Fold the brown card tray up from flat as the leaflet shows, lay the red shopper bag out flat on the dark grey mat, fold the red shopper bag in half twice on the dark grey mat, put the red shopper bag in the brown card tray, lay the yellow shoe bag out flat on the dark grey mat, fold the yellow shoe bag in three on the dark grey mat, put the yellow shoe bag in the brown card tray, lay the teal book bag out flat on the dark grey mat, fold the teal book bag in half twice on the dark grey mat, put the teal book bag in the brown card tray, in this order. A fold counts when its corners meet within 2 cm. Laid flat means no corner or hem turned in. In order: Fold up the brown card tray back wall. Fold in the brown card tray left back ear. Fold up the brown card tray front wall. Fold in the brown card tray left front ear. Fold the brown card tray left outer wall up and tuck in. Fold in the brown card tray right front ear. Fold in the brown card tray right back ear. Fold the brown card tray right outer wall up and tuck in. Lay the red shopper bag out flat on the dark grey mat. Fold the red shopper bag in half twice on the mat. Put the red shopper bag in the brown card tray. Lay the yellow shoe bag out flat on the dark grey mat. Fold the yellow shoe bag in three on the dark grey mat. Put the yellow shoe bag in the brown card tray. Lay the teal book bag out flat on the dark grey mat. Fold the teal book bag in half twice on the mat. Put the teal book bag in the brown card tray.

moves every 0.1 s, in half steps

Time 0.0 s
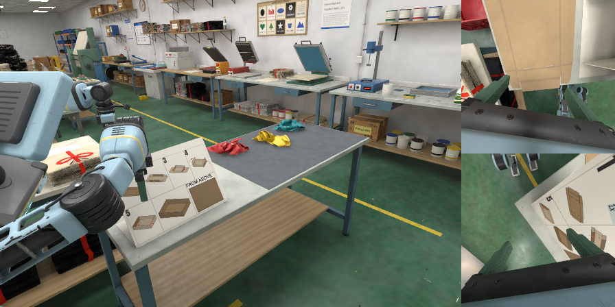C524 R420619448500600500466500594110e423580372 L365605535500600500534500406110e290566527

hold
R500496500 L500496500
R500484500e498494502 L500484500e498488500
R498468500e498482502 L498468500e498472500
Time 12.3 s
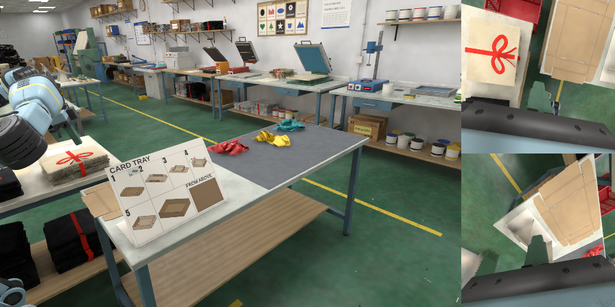C524 R361585477520597516466491593000e373554397 L298585554520597517564500423000e223557581

hold
hold
hold
hold
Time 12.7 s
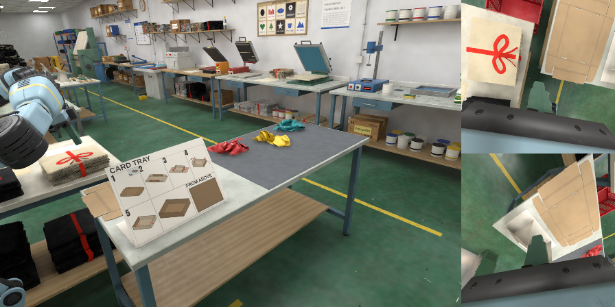C524 R361585478520597516465491593000e373554398 L297585555520597517564500424000e222557582

hold
hold
hold
hold
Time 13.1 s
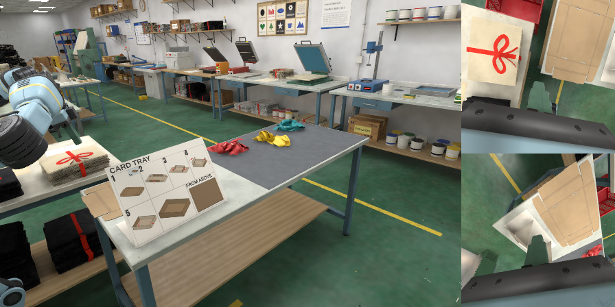C524 R361585478520597516465491593000e373554398 L297585555520597517564500424000e222557582

R493510497501496504500 L536530497501500496500
R487520495502494508500 L572560493502502491500
R487524495502494510500 L588574490502502491500
R487522495504494507500 L588570490502502491500
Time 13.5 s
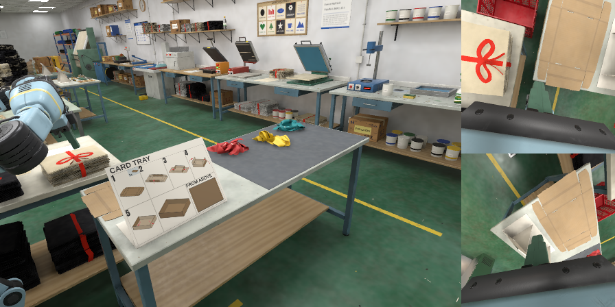C524 R359589477514597518462488592000e373556396 L312597553525595518564498423000e231562581

R485522495504492507500 L586570492502502489500
R484522493502492510500 L586570492502502489500e556532484
R483524495502492510500 L588572490502502489500e557532480
R485524495502492510500 L586570490504502489500e557536478
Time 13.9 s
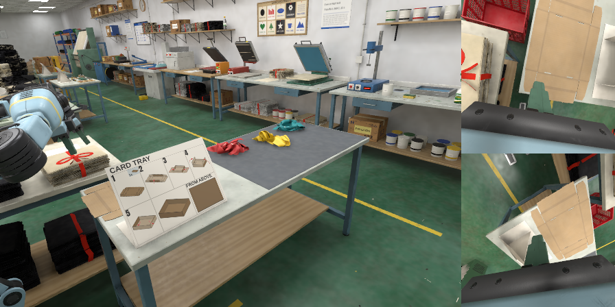C524 R355594476507598521457484589000e374560393 L331612551532593519562494422000e244569577

R487524495504494509500 L586572492504502489500e556540474
R484524493504494507500 L586570492502502489500e555540470
R482520493502492508500 L588568490502502489500e556538466
R484524493502492510500 L586572490502502489500
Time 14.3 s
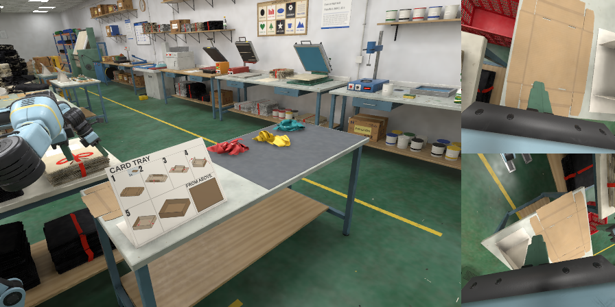C524 R351599475499597523454479586000e374563390 L350628549538590520561492421000e256577570

R487522495502492510500 L588570492504502489500
R487522495502494508500 L588568492504502489500
R484524493502494508500 L586570490504502489500
R484520493504492507500 L580566492502502489500
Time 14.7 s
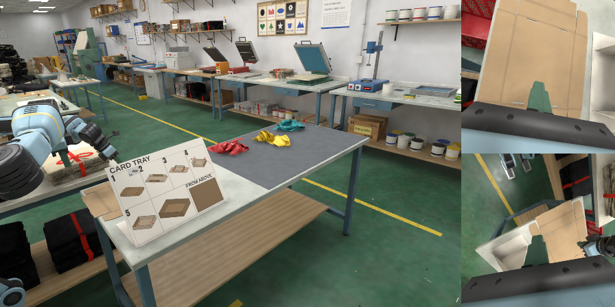C524 R348604473492597525451475583000e373567387 L369643548545587521559489420000e269587559

R491512498503496505500 L548540494
L516512499
R498500500 L502498502502500498500
hold
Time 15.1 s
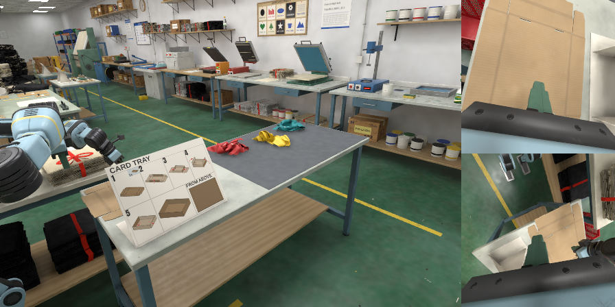C524 R347605473490596526451473583000e373568386 L373646547547586521558488420000e273590554

hold
hold
hold
R500500502 L500502502
L501502504
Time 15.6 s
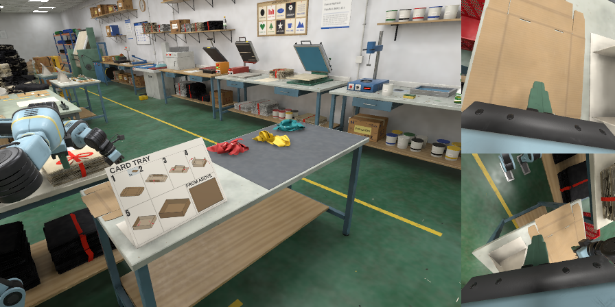C524 R347605473490596526451473583000e373568386 L373647547547586521558488420000e273590554

R500502502
L500500500
hold
hold
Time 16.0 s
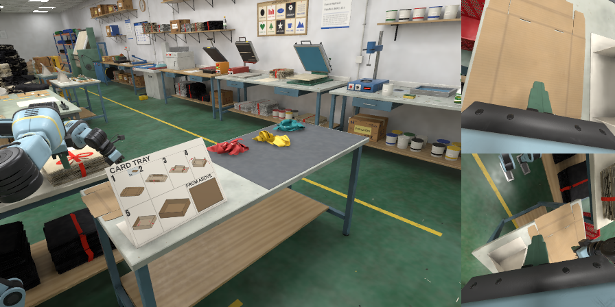C524 R347605473490596525451473583000e373568386 L373647547547586521558488420000e273590554

R502524491499496506500 L507532503e506510489
R503548483498492511500 L514566507e513526473
R504558481498492511500 L518580508e517538464
R505550483500494510500 L518568508e515534464
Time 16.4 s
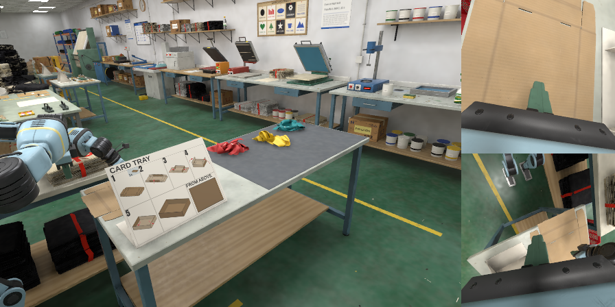C524 R348615470482595524449470581000e372572382 L376660549546586521558488420000e275595549

R502532489 L509544504e509522476
hold
hold
hold
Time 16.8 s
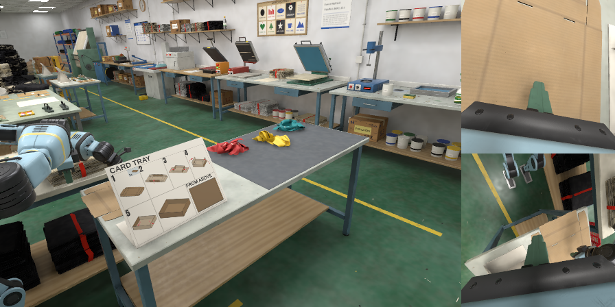C524 R348618469480595524449469580000e372574380 L377663549547586521558488420000e277598546

L500502500
L500506500
L500508500
L500510500
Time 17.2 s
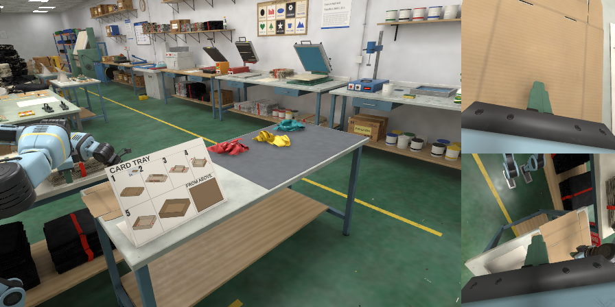C524 R348618469480595524449469580000e372574380 L377665549547586521558488420000e277598545

L502510500
L502512498
L500510498
L498510500
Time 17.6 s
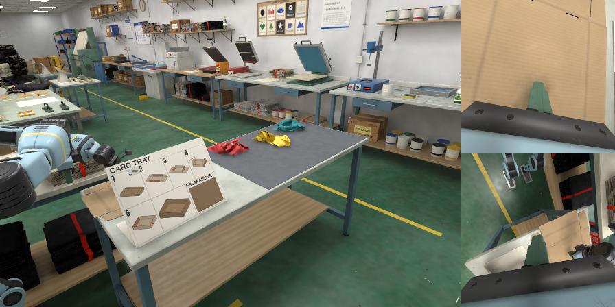C524 R348618469480595524449469580000e372574380 L377667549547586521558488420000e277600544

L500510502
L500512500
L500510500
L500500500
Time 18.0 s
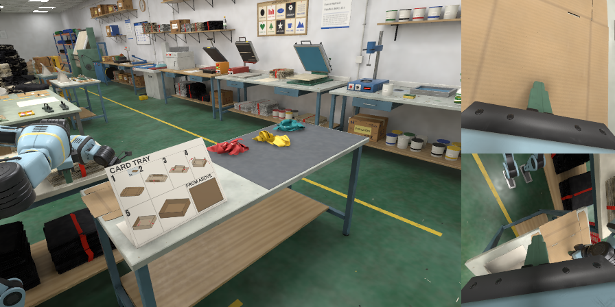C524 R348618469480595524449469580000e372574380 L377668549547586521558488420000e277601543

hold
hold
hold
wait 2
R497538496504496501500 L495504495
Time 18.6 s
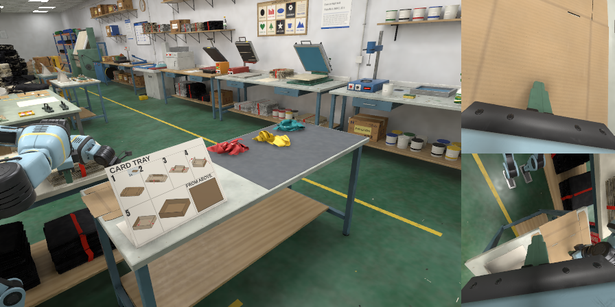C524 R348618469480595524449469580000e372574380 L377668549547586521558488420000e277600544

R493572495507494503500 L487508488496500503500
R495554495505496503500 L472508473493500506500
L458508458491502506500
R500500500 L451508451489502508500
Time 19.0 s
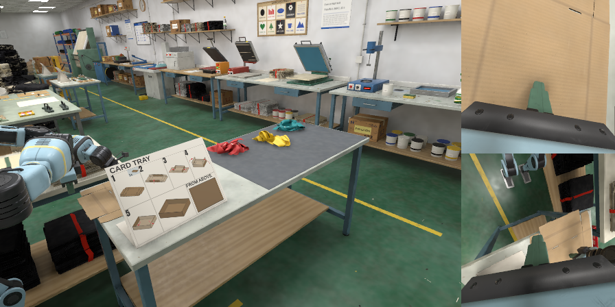C524 R347628468478594527447466577000e371579377 L373668546545587519558487420000e273601548

L449510449489502508500
L449508449489502508500e477502525
R500500500 L449508451489500508500e480500523
L449508451489500508500
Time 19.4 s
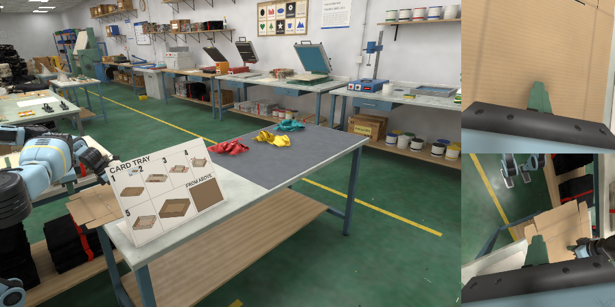C524 R347628468478594527447466577000e371579377 L363668536542590513558484420000e268601554

L449508449489502508500
L449506451489502508500
L449506453489500508500
L451506451489500508500e486504511
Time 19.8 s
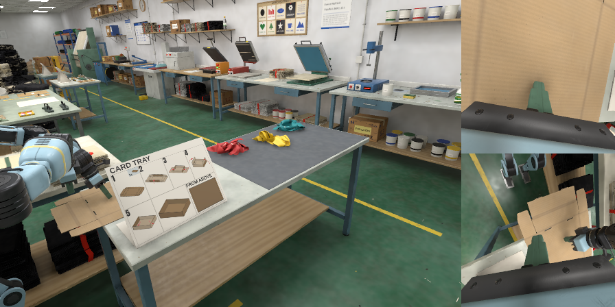C524 R347628468478594527447466577000e371579377 L352669526537593506558482421000e264603557

L454506454489502508500
L470504472
L488504490
L498506498498500502500
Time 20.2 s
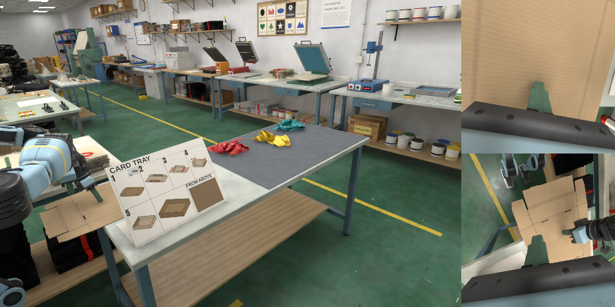C524 R347628468478594527447466577000e371579377 L345669518534594501558480421000e262604559

hold
hold
R512516528496498491525 L491468504498500500500
R522530555494498479540 L480432512494500499500
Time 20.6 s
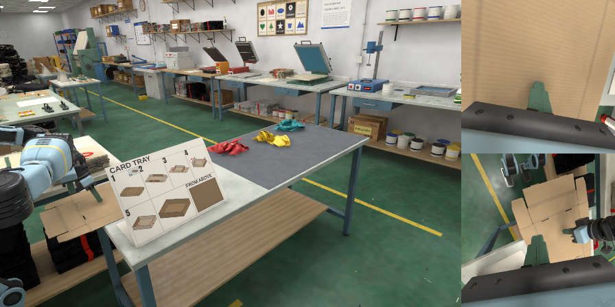C524 R348629471481595525445468577006e372579380 L344666518533594500559479422000e261603560

R519536572491498475538 L463426530489502496500
R514538577488496474540e514504605 L441440541485504495500e423472561
R512538575488496474529e506502609 L432446545480504494500e408474560
R512538575490496473530e499506604 L432446545480504494500
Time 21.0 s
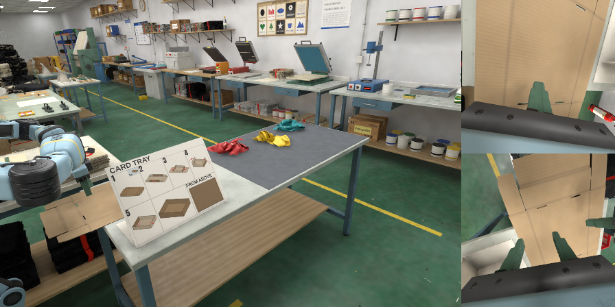C524 R352637487498598517439485578064e375581403 L332652526537592489556469423000e246596572

R509546574491496477500e492512600 L431456541481504496500
R507550572494498481513 L428466537481504496500
R504560567495498487500 L421482535481502496500
R500570561496498493509 L416500528481502498500
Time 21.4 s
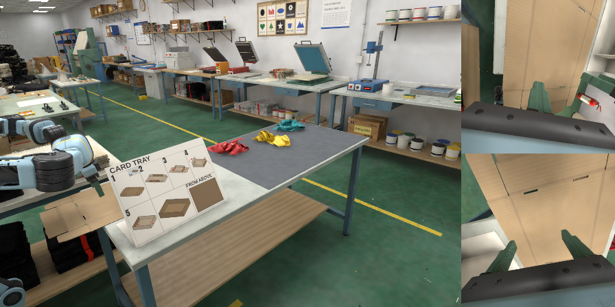C524 R353649502512599512436499577091e372585423 L316644535540588475553456427000e224594580

R498576560 L415510524481502498500
R496578552 L421514521484502499500
R498568531 L442516514490502500500
R500554512 L464514505
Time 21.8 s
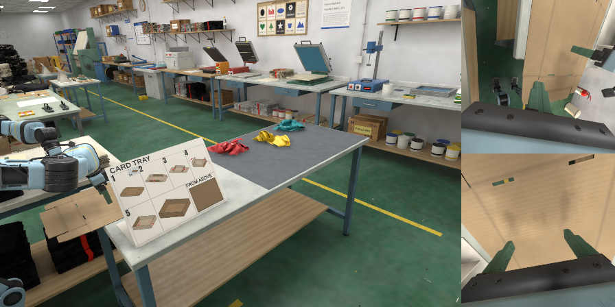C524 R353665513513599511435500576100e367593434 L300647539540584465551447432000e204594581

R502536502 L484510499
R500524500 L492506500
R500518500 L496506501
R500518500 L496504501
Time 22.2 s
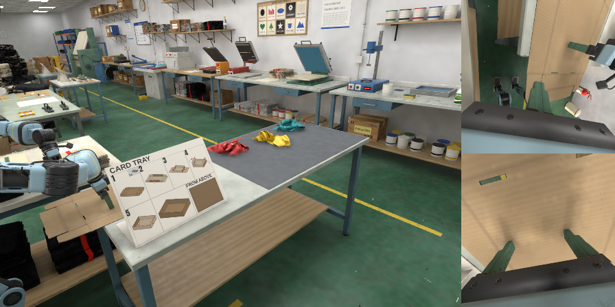C524 R353670514513598511435500576100e365596435 L297649539540584464551447432000e202594581

R500514498 L498502500
hold
hold
hold
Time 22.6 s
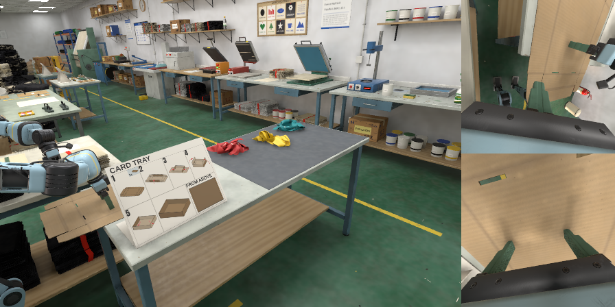C524 R353670514513598511435500576100e365596435 L297649539540585464551447432000e201594581

R500520498
R500524498
R500526498
hold
hold
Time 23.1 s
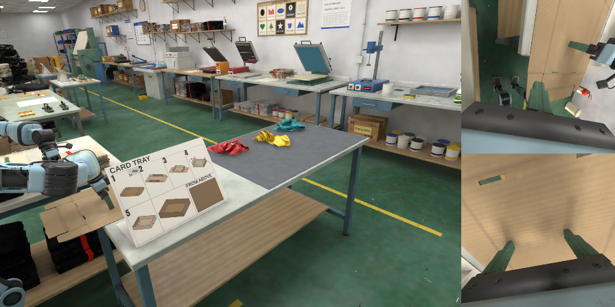C524 R353670514514598512435500576100e365596435 L296649539540585464551447432000e201594581

L511544506499500494500e504512497
L520586508498500490500
L522598508500500490500
L519588504500500492500
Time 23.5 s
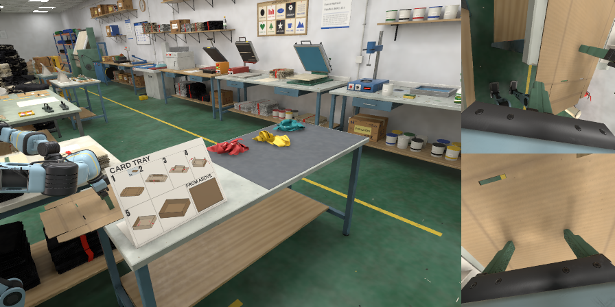C524 R353670514514598512435500576100e365596435 L300663540544582464548444432000e203600579

L516576497
L515560493
L512524489
L511488492500500498500
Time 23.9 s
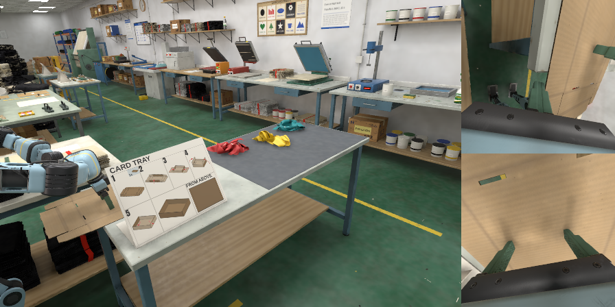C524 R353670514513598512435500576100e365596435 L302675538546581463547443432000e207606577

L509462496497500496500
L509452496495500495500
L512448491495500495500e500478508
L518450486
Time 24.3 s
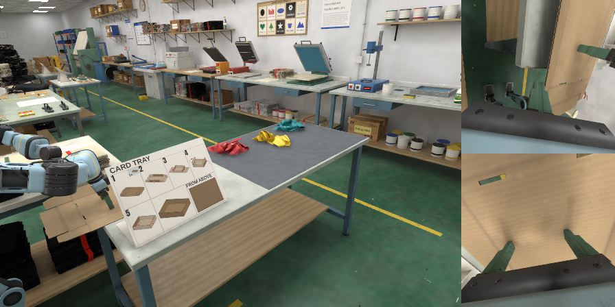C524 R353670514513598512435500576100e365596435 L304666536548579461545440434000e206603578

L524456479
L527464474502500502500
L530474469505500505500
L534482466508500507500
